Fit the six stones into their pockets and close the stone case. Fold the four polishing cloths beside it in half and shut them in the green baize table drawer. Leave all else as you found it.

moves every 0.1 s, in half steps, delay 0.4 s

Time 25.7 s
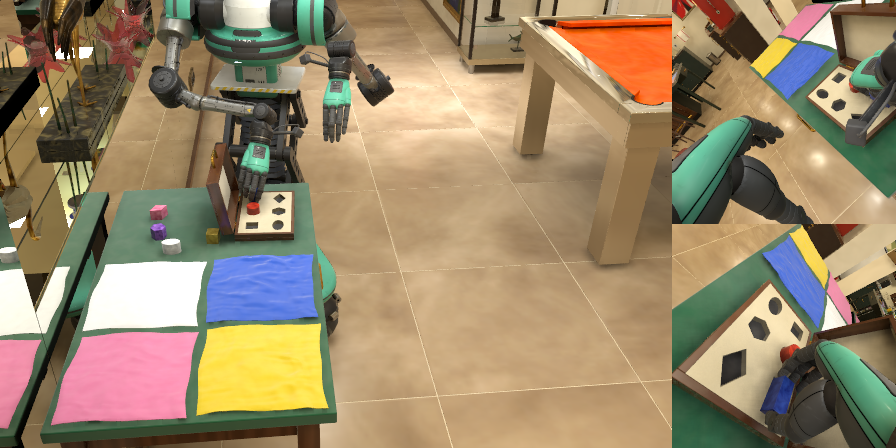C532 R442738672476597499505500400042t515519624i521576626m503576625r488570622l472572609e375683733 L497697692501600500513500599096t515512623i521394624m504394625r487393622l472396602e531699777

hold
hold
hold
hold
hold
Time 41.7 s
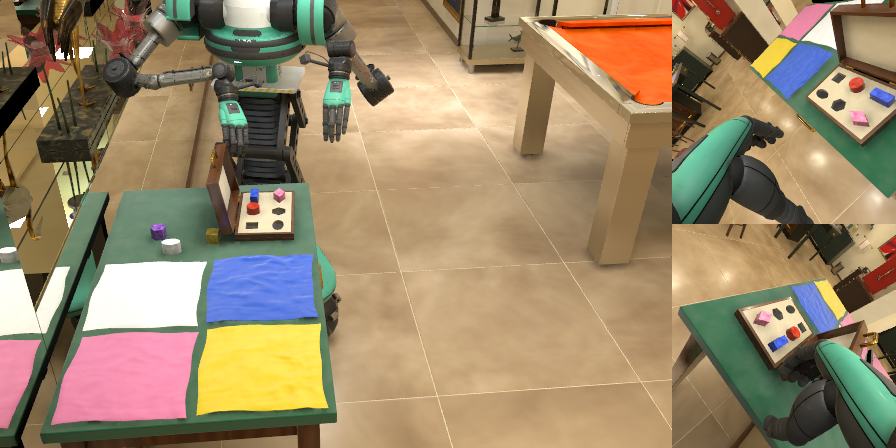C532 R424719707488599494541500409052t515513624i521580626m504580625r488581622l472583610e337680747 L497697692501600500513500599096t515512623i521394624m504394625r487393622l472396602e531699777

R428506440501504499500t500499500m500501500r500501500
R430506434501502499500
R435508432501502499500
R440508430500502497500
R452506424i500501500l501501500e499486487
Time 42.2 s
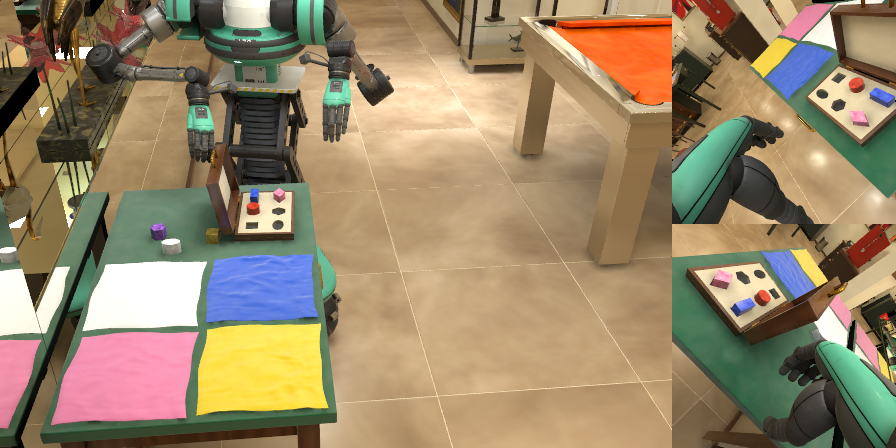C532 R400721698489599496529500404054t515512624i521582626m504582625r487582622l472584610e321672760 L497697692501600500513500599096t515512623i521394624m504394625r487393622l472396602e531699777

R468506415
R480506410
R487508405500502500500
R488508407
R491506410
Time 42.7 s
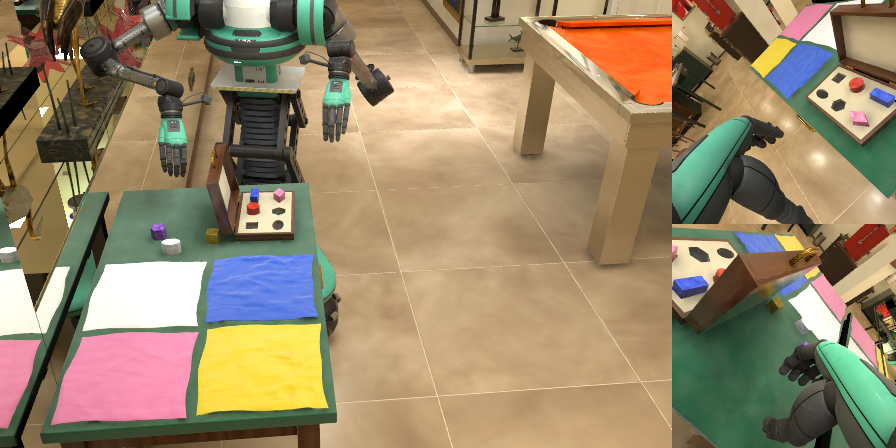C532 R386723679490599497528500404055t515512624i521582626m504582625r487582622l473585610e319668759 L497697693501600500513500599096t515512623i521394624m504394625r487393622l472396602e531699776

R491506410
R491508410
R491512410e555494447
R495520411
R500530424
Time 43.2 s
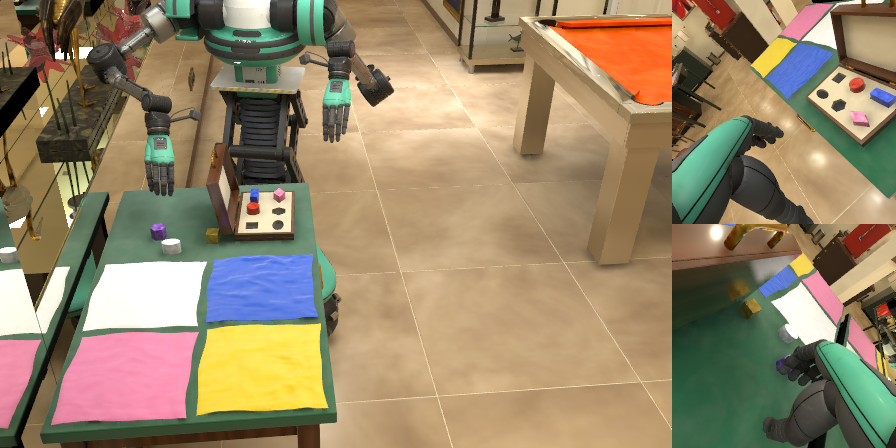C532 R383724657490600498527500404055t515512624i521582626m504582625r487582622l473585610e327669749 L497697692501600500513500599096t515512623i521394624m504394625r487393622l472396602e531699776

R504542448
R505538469
R504530487
R501518496
hold
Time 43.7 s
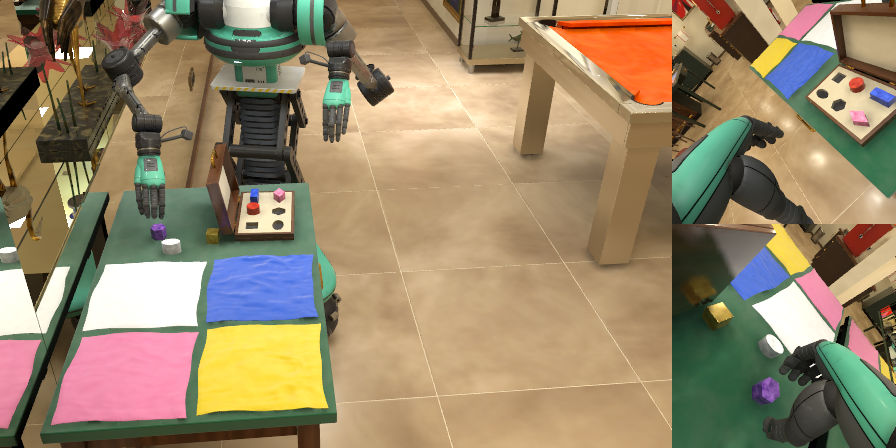C532 R382729635491600497527500404055t515512624i521582626m504582625r487582622l473585610e342669736 L497697692501600500513500599096t515512623i521394624m504394625r487393622l472396602e531698777

hold
hold
R500504500i500499500l500499500
R500508500t500502500i500497500m500498500r500498500
R500516500501498501500t501505500i500498500m500499500l500498500
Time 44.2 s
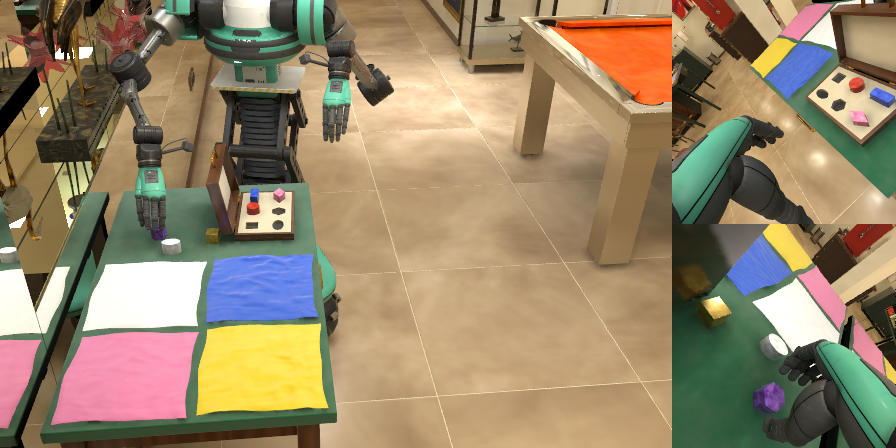C532 R382734632490599497527499404055t515512624i521582626m504582625r487582622l473585610e348671733 L497697692501600500513500599096t515512623i521394624m504394625r487393622l472396602e531699777

R500520500t500502500i500498500m500498500r500498500l500499500
R500520500t500503500i500498500r500498500l500497500
R500516500t501508499i500495499m500497499r500498500
R500510500t500501500i500499500m500499500
R500506500t500498500m500499500
hold
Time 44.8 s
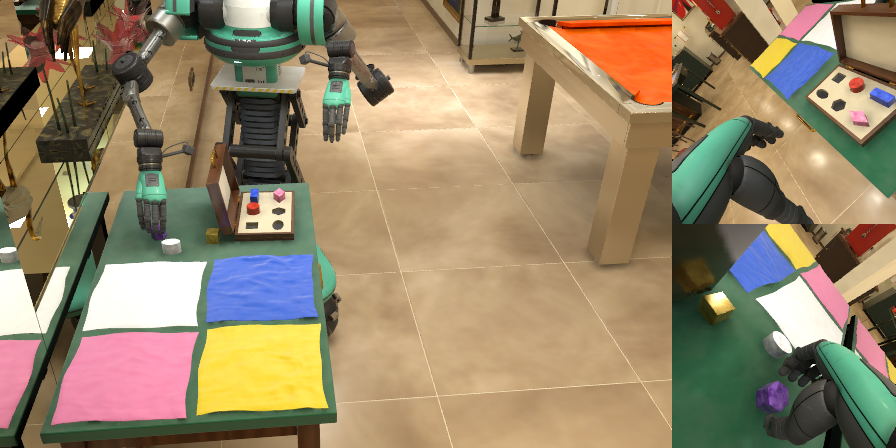C532 R382738632490599497527500404050t515515624i521580626m504581625r487580622l473583610e350672733 L497697692501600500513500599096t515512623i521394624m504394625r487393622l472396602e531699777

hold
Rt500502500i500497500m500498500r500497500l500499500
Rt500508500i500491500m500492500r500492500l500494500
Rt500512500i500488500m500488500r500488500l500490500
Rt500511500i500492500m500489500r500490500l500490500
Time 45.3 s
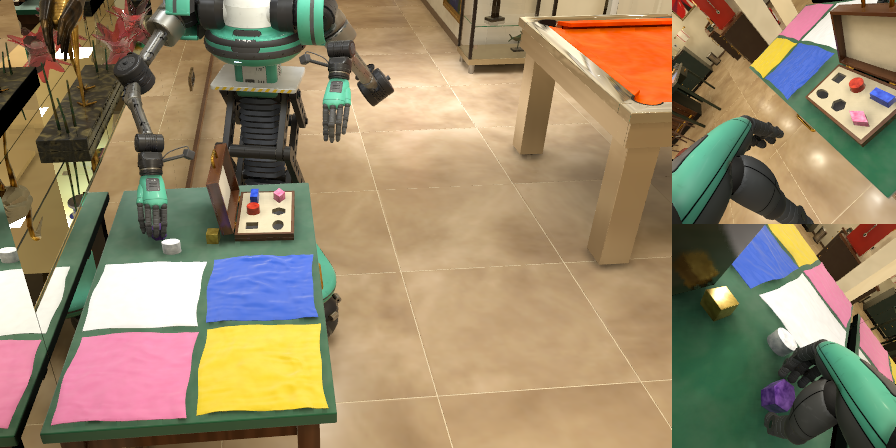C532 R382740632490599497528500404048t515516624i521578626m504579625r488579622l473581610e351673733 L497697692501600500513500599096t515512623i521394624m504394625r487393622l472396602e531699777

Rt500503499i500497499m500500499r500495500
Rt501510497i500495498m500500499
Rt501517495i500492497m501498498
Ri499491498
Rt501516496i499489498m500494499r500499500l500498500
hold
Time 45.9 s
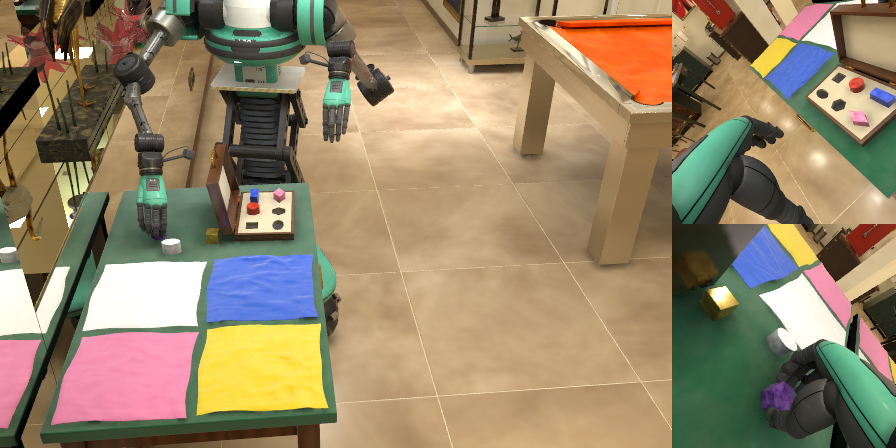C532 R382740632490599497527500404032t515523624i521569626m504570625r488566622l473569610e351673733 L497697692501600500513500599096t515512623i521394624m504394625r487393622l472396602e531699777

hold
Rr500499500
hold
R500498500
R500488500
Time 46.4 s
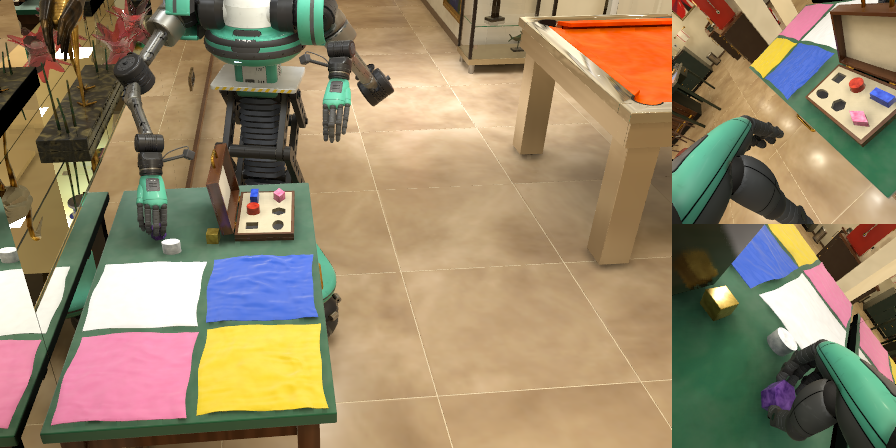C532 R382740632490599497527500404030t515525624i521570626m504571625r488566622l473567610e351673733 L497697692501600500513500599096t515512623i521394624m504394625r487393622l472396602e531699777

R500472500
R500448500
R503430500
R506418500e477468494
R511414500e482464493
R514410500501498499500
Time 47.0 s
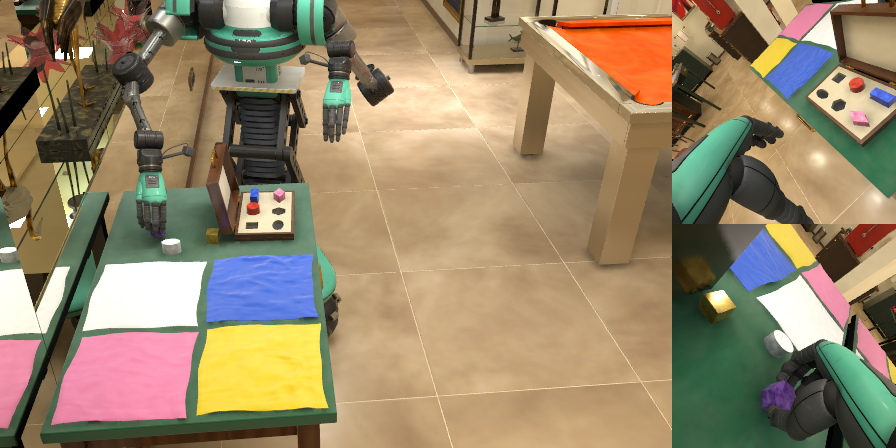C532 R382737632490599497527500404030t515525624i521570626m504570625r488565622l473567610e350672733 L497697692501600500513500599096t515512623i521394624m504394625r487393622l472396602e531699777

R520410500
R523412500
R527416501500498500500
R535418501497498500500
R545422503496496499500
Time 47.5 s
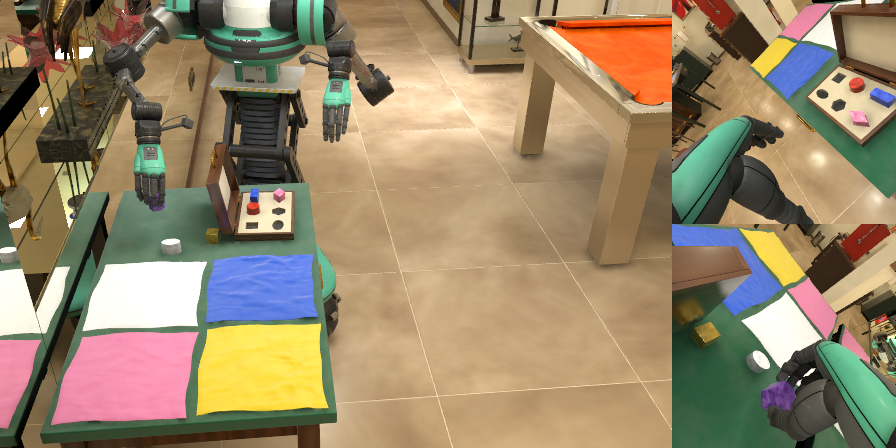C532 R384715632490599497528500404030t515525624i521570626m504570625r488565622l473567610e345665732 L497697692501600500513500599096t515512623i521394624m504394625r487393622l472396602e531699777

R554428503494496497500
R557432503494496497500e514472486
R561438504494496497500
R569448507496494499500
R578466509497492500500
